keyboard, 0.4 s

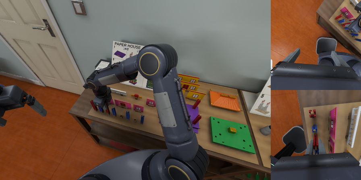R -173 620 380, 0 100 0, 29 0 96, 15. L -367 365 181, 0 100 0, 96 0 29, 110. Base. Camera 726, 0 78 63, 100 0 0

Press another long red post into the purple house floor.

R> d2 r72 x15
